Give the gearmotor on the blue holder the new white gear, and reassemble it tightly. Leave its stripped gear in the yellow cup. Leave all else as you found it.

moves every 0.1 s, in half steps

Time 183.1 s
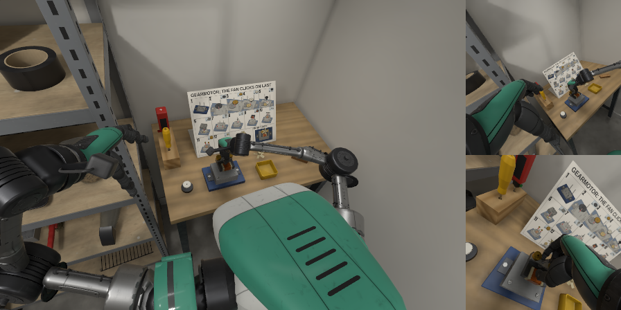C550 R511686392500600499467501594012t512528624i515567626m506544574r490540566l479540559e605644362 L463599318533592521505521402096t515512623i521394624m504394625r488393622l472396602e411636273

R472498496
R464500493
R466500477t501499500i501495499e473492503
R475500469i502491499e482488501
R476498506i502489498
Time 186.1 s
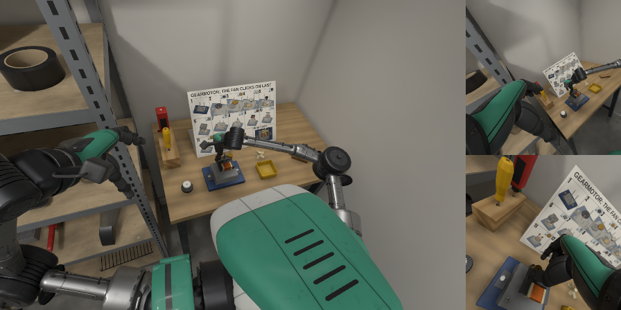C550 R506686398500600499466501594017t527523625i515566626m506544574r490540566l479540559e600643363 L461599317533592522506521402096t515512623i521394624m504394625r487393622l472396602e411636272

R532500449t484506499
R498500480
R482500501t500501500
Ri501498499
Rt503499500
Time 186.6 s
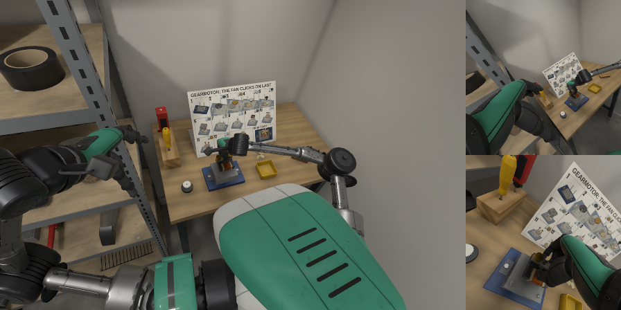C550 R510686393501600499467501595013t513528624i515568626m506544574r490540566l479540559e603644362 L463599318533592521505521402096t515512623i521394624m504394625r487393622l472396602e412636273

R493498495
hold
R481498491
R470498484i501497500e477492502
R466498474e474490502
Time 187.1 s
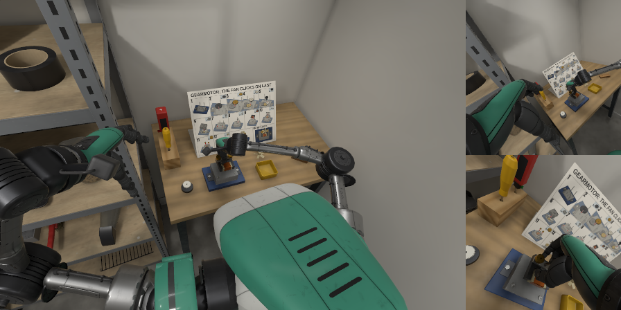C550 R507686393500600499467501595016t515527624i514573626m506544574r490540566l479540559e601643363 L463599318533592521506521402096t515512623i521394624m504394625r488393622l472396602e411636272

R475500469i502491499
R477500507i501489498
R473500560i501491498
R486500562i499500500
R509502522i499503501
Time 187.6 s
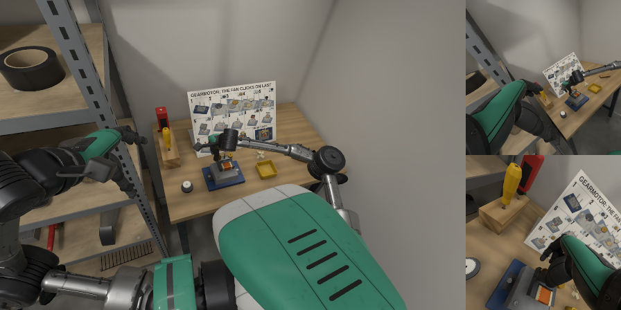C550 R501686398501600498466502594012t516526624i516562624m506544574r490540566l479540559e594643363 L463599318533592521506521402096t515512623i521394624m504394625r487393622l472396602e411636272

R527498500i499504501
R535498503t497502500
R533498519t494501500
R528500528t492501500
R534500496e529492496
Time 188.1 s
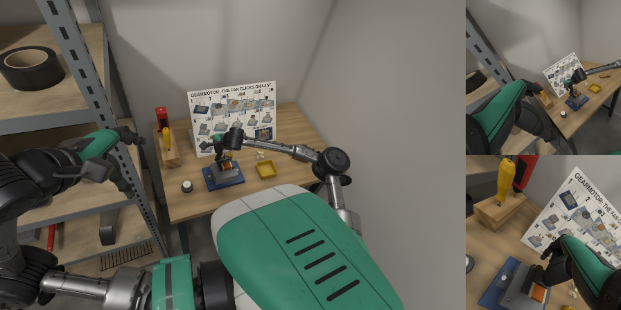C550 R505685399500600499466501594016t529523625i515566625m506544574r490540566l479540559e599644363 L462599317533592522506521402096t515512623i521394624m504394625r488393622l472396602e411636272

R545502448t485505500
R532500449t484506499
R498498480t494502499
R482498501t499500500
Rt502499500
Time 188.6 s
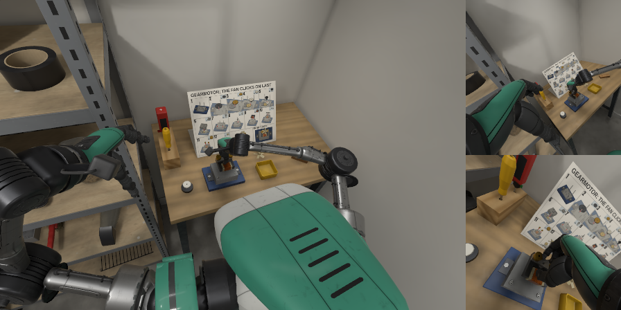C550 R510686393500600499467501594012t512528624i515568626m506544574r490540566l479540559e603643362 L463599318533592521505521402096t515512623i521394624m504394625r487393622l472396602e412636273

R492500497
Ri501497499
Rt501498500i501498499
R492500494500506500500t501497500i501500499
R489500497500516500500t500497500i501501499
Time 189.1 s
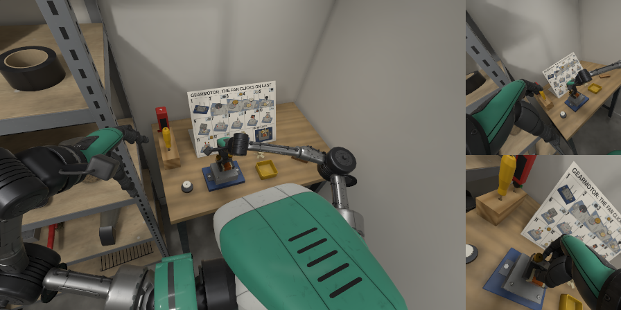C550 R510686393501600499469501595015t515526624i515568625m506544574r490540566l479540559e602643362 L463599318533592521506521402096t515512623i521394624m504394625r488393622l472396602e411636272

R487498498500526500500t500498500i501501500
R487498501500532500500
R493498504500538500500i501498500
R496498504500540500500i500498500
R496498504500538500500e459488500
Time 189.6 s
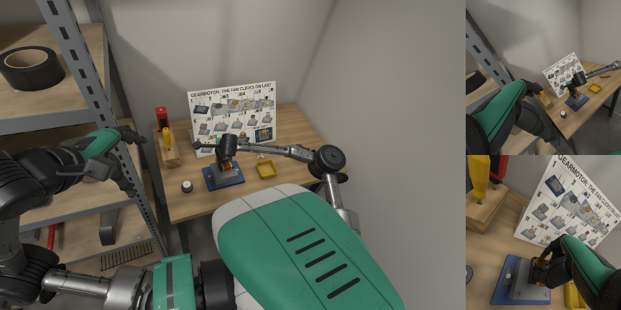C550 R507685394500600499498501600017t515524624i516570625m506544574r490540566l479540559e593642363 L462599318533592521506521402096t515512623i521394624m504394625r487393622l472396602e411636272

R493500504501536499500
R494500505501530499500
R496500504501522499500
R499498501500512500500
hold
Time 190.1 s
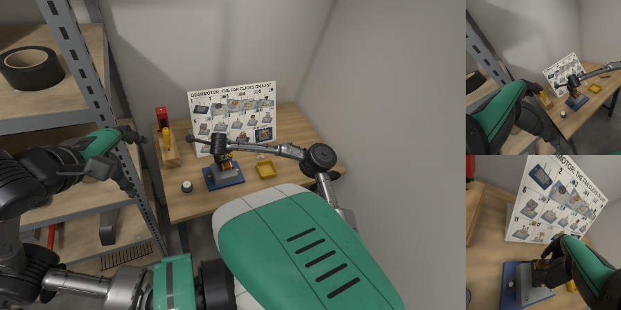C550 R506685395500600499521501598017t515524624i515569625m506544574r490540566l479540559e586641363 L462599318533592521506521402096t515512623i521394624m504394625r488393622l472396602e411636272

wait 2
Rt500501500
Rt500505500i500496500
hold
Rt500505500i500496500
Rt500504500i500496500
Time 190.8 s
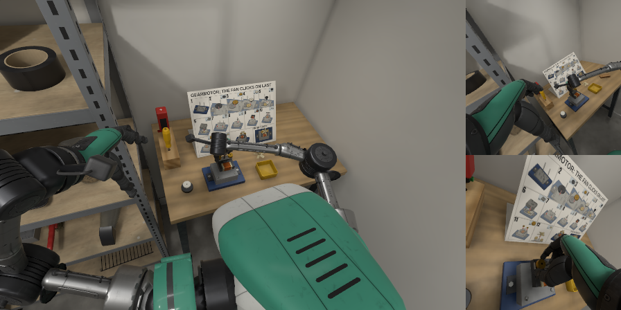C550 R506685395500600499521501598011t515529624i516566625m506544574r490540566l479540559e586641363 L462599318533592521506521402096t515512623i521394624m504394625r487393622l472396602e411636272

Rt500504500i500496500
Rt500504500i500495500
Rt500503499i500497499
Rt501507498i501492498m500500498r500500498l500500498
Rt501512496i502488496m500500497r500500497
Ri502488496l501500497
Rt501513496i502487496m500500497r500500497
Rm500500497r500500497l501501498
Rm500500497l500500498
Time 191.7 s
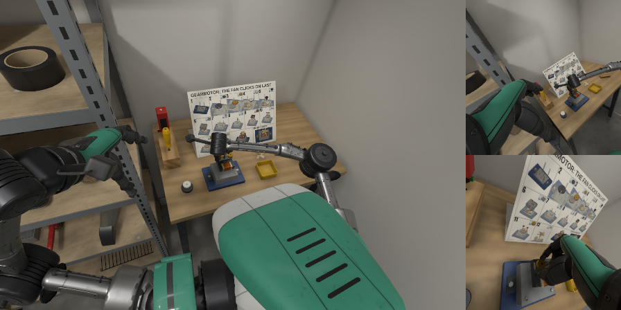C550 R506685395500600499521501598006t515532624i516563625m507544569r490540561l479540556e586641363 L462599318533592521506521402096t515512623i521394624m504394625r487393622l472396602e411636272

Rm500500497r500500497l500500498
hold
R500498500500492500500m500500497r500501497l500501498
R500498500500482500500
R500498500500474500500m500500497r500501498l500501498
R500498500500466500500
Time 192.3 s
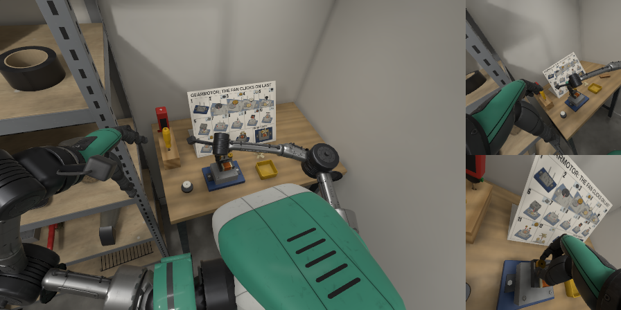C550 R506685395500600499510501599006t516532624i516563625m507544565r490541558l478541553e589641363 L462599318533592521506521402096t515512623i521394624m504394625r488393622l472396602e411636272

R500498500500462500500
R500498500500462500500m500501498r500501499l500501499
R500498500499462501500e534500499
R500496500500462503500
R500496500501462501500t497513496r500501499
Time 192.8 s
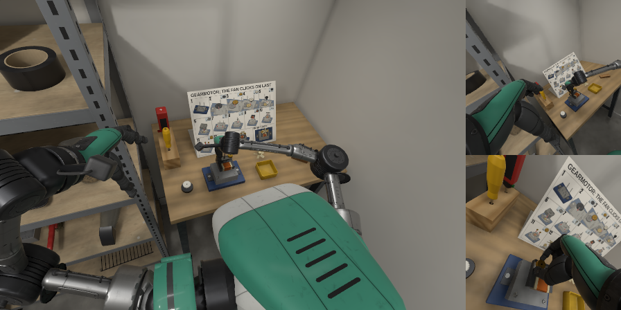C550 R506685395501600499477501597007t519532624i515562625m507545563r490542557l478542551e597642363 L462599318533592521506521402096t515512623i521394624m504394625r488393622l472396602e411636272

R500494500500460500500
R501494499500460500500
R504494502499462501500
R506492503499464501500
R506492503499466501500
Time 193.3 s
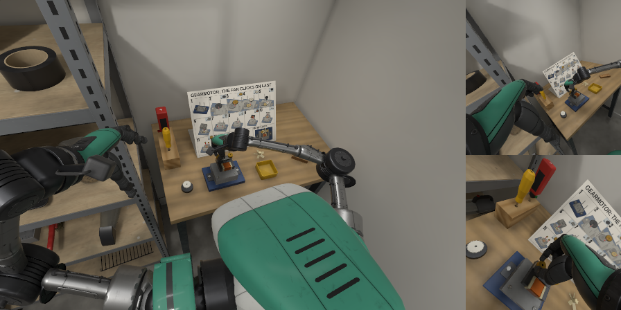C550 R505684395501600499445501584004t517534624i516561625m507545562r490542556l478542551e603645362 L462599318533592521506521402096t515512623i521394624m504394625r488393622l472396602e411636272

R504494502500470500500e519502497
R503496503500478500500
R503490503500488500500
R501484499
R501472499t500507498i501492498r499501500
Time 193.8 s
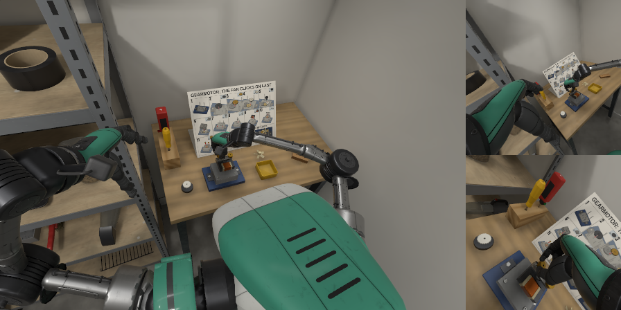C550 R506682395501600499432501573003t514534623i516560625m507545562r490542556l478542551e606645362 L463599318533592521506521402096t515512623i521394624m504394625r487393622l472396602e411636272

R500464500t500503500i500496499m500500501
R500472500t501503500m500500502r500500501l501499501
Rt501504499r500499502
Rt502506499i501495499m500499502l501499502
R500498500
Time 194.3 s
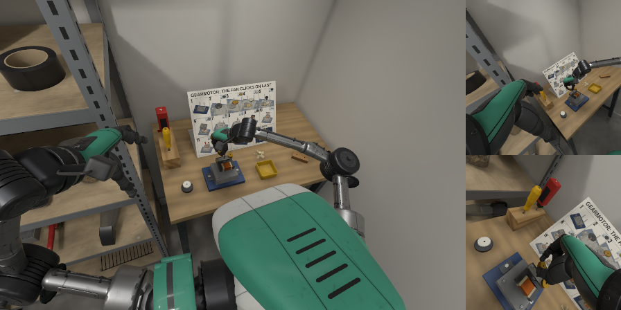C550 R506677395501600499432501573004t514534624i516561625m507545564r490542558l479541552e605643362 L462599318533592521506521402096t515512623i521394624m504394625r488393622l472396602e411636272

hold
hold
hold
R489500483504508496500
R476500465509514492500
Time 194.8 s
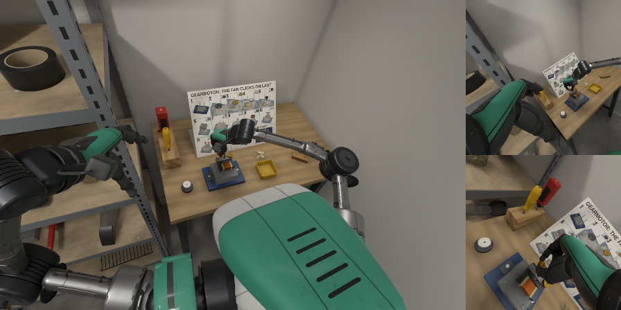C550 R505677393502600501434501576003t515534624i516561625m507544565r490542558l479541553e604642362 L463599318533592521506521402096t515512623i521394624m504394625r487393622l472396602e411636272

R461500446513520488500t501506498i500493498m500500501
R455502438516526485500t501507498i500492498m500501500e424458499
R451502434519528482500t501509497i501491497m500501499r500501499l500500499e408456494
R452502433519528482500t501510497i501490497
R454504434518528484500t501511496i502488496m500500498r500501498l500501498
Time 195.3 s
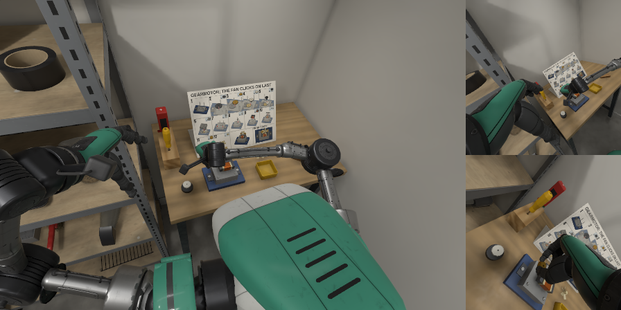C550 R494678378517598513453496588003t515535624i516560625m507545564r490543557l478541552e585634361 L462599318533592521506521402096t515512623i521394624m504394625r488393622l472396602e411636272

R457512441518526484500t502512496i502488496
R464536452513520488500
R475560463509514492500
R488584481t501511497
R495594494t501507498i501493498e483566508
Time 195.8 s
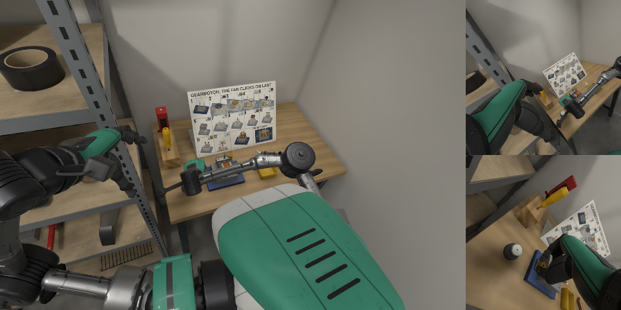C550 R487691369527594519465492593002t515535624i516560625m507545563r490543556l478542551e566635357 L462599318533592521506521402096t515512623i521394624m504394625r487393622l472396602e411636272

R500590500500500500500t500505499i500495499m500500501r500500501l500500501e494582511
R500574500e498582507
R500550500m500500502r500499502l501499502e500560503
R501536499i501494498e501542501
R501528499m500500502
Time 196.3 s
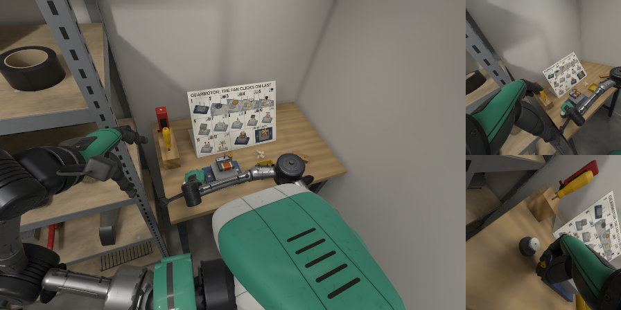C550 R487707368527594519465492593003t515534624i515560626m507544565r490542558l479541553e565653359 L462599318533592521506521402096t515512623i521394624m504394625r487393622l472396602e411636272

R501522501
R499514501
R500506500
hold
hold
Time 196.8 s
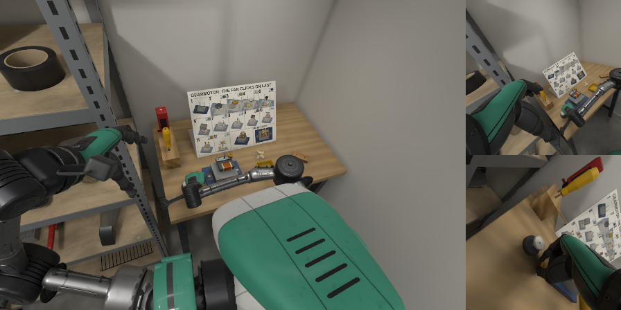C550 R487709369527594519465492593003t515534624i516560625m507544566r490542558l479541553e565655359 L462599318533592521506521402096t515512623i521394624m504394625r488393622l472396602e411636273

Rt501504499i501496499
Rt500501500i500499500
Rt500499500i500501500
Rt500499500
Rt500498500i500502500
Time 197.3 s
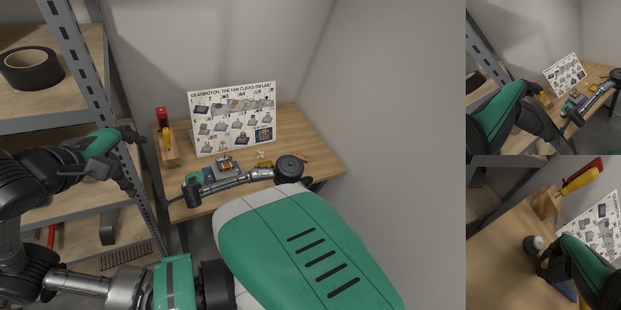C550 R487709369527594519465492593005t515533625i516562626m507544566r490542558l479541553e565655359 L462599318533592521506521402096t515512623i521394624m504394625r487393622l472396602e411636273

Rt500497500i499502500
Rt500493500i499506500m500500501r500500501l500500501
Rt500491500i499507500m500498503r500499504l500498503
Ri500506500m500499504r500499505l501498503
Rm499499504r500499505l501498503
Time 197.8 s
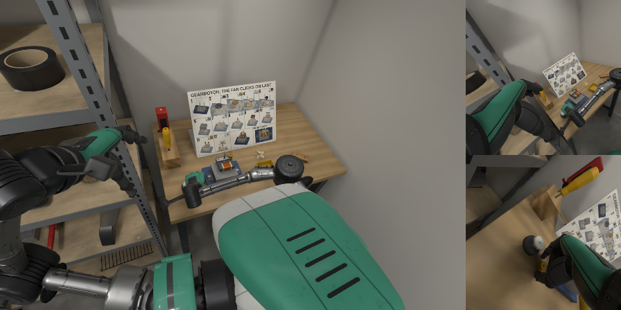C550 R487709369527594519465492593018t515524625i515570626m507543569r490541562l479539556e565655359 L462599318533592521506521402096t515512623i521394624m504394625r487393622l472396602e411636273

Rm499499503r500499503l501499502
Rm500499503r500500502l500500502
Rm500500502r500500502
Rm500501502l500500501
Rl500500501
Rm500501502
Rl500501501
R499496499t501504500i500496500
R493478495t501505499i500496499
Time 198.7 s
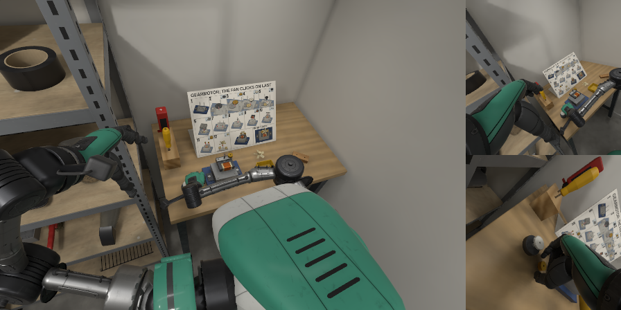C550 R487709369527594519465492593018t515523625i515570626m506543574r490541566l479539559e565655359 L462599318533592521506521402096t515512623i521394624m504394625r488393622l472396602e411636273

R490458492t501509498i501491498m500500498r500500498l500500498
R490440492t500501500i500498500m499500500r500499500l501500500
R495428494t500504499i500495499m500500499r500500499
R497412497t499498501i499503501m500500501r500500501l500500501e496444496
R503398503e503408492
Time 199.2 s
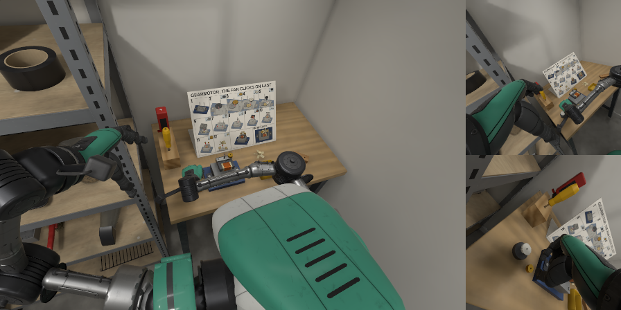C550 R485694367527594519465492593009t515530624i515563625m506543573r490540565l479539559e563647358 L462599318533592521506521402096t515512623i521394624m504394625r488393622l472396602e411636273

R518400516497500503500e530408497
R539418534493500507500i500501500e560444510
R561450558488500514500e592488524
R577480576486500518500e611510526
R584496583485500519500
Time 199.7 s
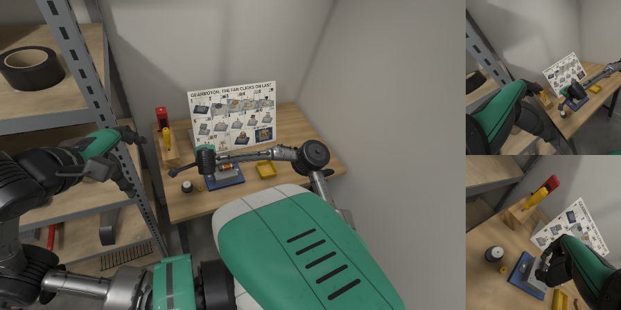C550 R496677378519597512465495594012t515528624i515566625m506543574r490540566l478539559e580636361 L462599318533592521506521402096t515512623i521394624m504394625r488393622l472396602e411636272

R585500582485500519500
R583498579485502519500
R579500574488502519500
R564508561491500514500
R545514543492500510500
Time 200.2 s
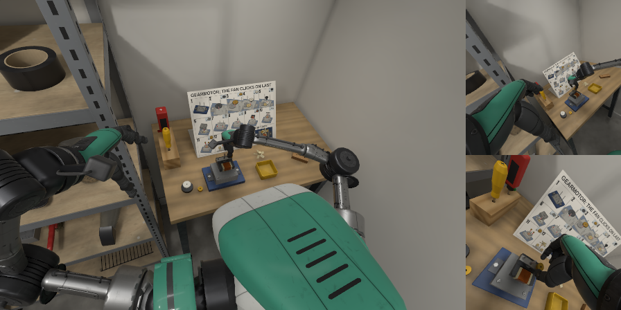C550 R516677396503600500466501594012t515528624i515566625m506543574r490540566l478539559e607643361 L463599318533592521506521402096t515512623i521394624m504394625r487393622l472396602e411636272

R522512521
R507504507
hold
hold
hold
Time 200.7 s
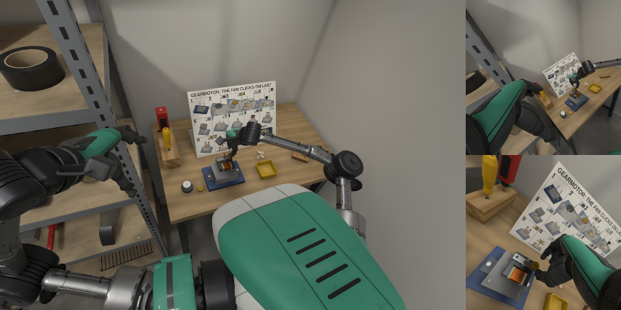C550 R518679399501600499466502594012t515528624i515566625m506543574r490540566l478539559e610645361 L462599318533592521506521402096t515512623i521394624m504394625r487393622l472396602e411636272

hold
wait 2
R499514499
R500528500
R500536500
R500530497501500501500
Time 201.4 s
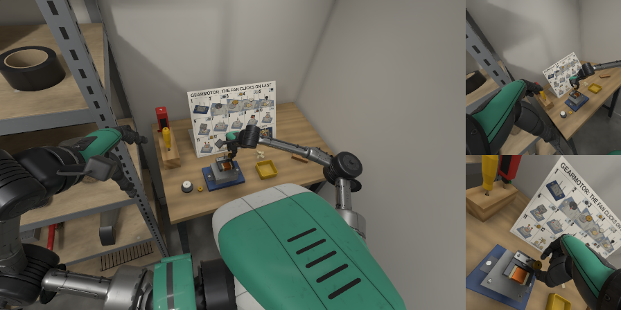C550 R518683399501600499466502594012t515528624i515566625m506543574r490540566l478539559e610647361 L462599318533592521506521402096t515512623i521394624m504394625r487393622l472396602e411636272

R498518486
R497506473
R493500466
R489500473i500495500
R476500519i500491499
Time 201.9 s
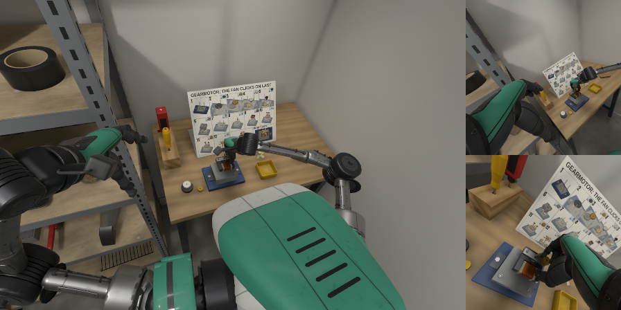C550 R516686394500600500466500594015t515528624i515573626m506543574r490540566l478539559e610648361 L462599318533592521506521402096t515512623i521394624m504394625r487393622l472396602e411636272

R472500564i500491499
R489500553i500497499
R513500515i500501500
R531498501
R536498507
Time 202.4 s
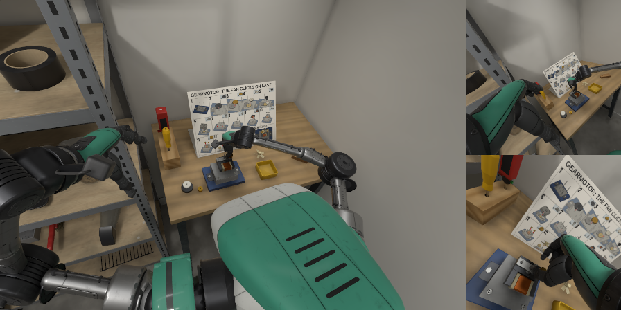C550 R515686402500600499466501594012t520528625i515566625m506543574r490540566l478539559e607649362 L462599318533592521506521402096t515512623i521394624m504394625r487393622l472396602e411636272

R532500523500500500500t493500500
R527500527t492503499
R530500486t492508498e530494491
R531500439t495511498e545494486
R512498445t499504499e523496493
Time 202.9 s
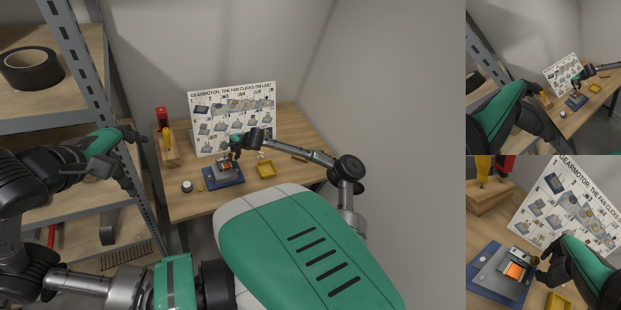C550 R523686399500600499466501594012t513527624i515566625m506543574r490540566l478539559e615649360 L463599319533592521506520402096t515512623i521394624m504394625r487393622l472396602e411636273

R487496482t502500500e487496504
R469498499
R462500491
R467500476i501494499
R476498473i502490498
